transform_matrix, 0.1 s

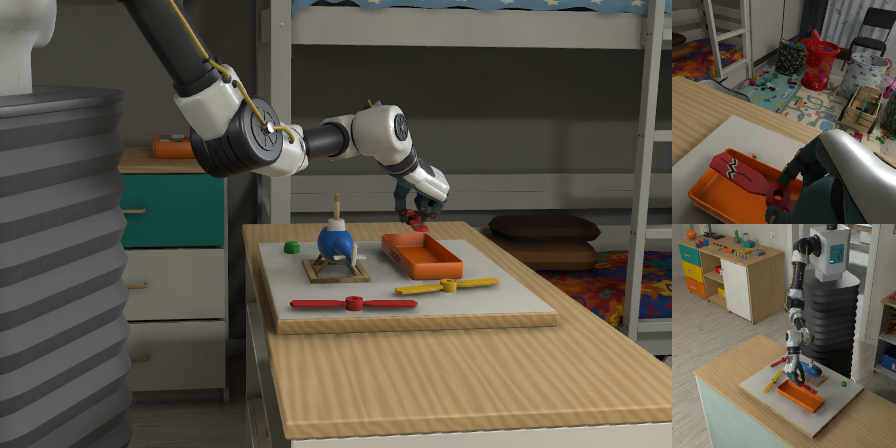R 580 -423 113, 39 31 -87, 60 -80 -1, 10, tips 15 29 124, 16 64 125, 7 45 63, -10 43 56, -22 41 51. Base. Camera -952 -856 419, 92 35 -20, 36 -93 2
matrix: 0.695 0.603 0.391 0.580 0.519 -0.798 0.308 -0.423 0.498 -0.011 -0.867 0.113; gripper: 0.010; thumb: 0.015 0.029 0.124; index: 0.016 0.064 0.125; middle: 0.007 0.045 0.063; ring: -0.010 0.043 0.056; little: -0.022 0.041 0.051
base: 0.000 0.000 0.000

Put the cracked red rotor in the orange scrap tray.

matrix: 0.723 0.553 0.414 0.592 0.481 -0.833 0.273 -0.434 0.496 0.002 -0.868 0.086; gripper: 0.000; thumb: 0.016 0.041 0.120; index: 0.017 0.052 0.122; little: -0.021 0.041 0.051
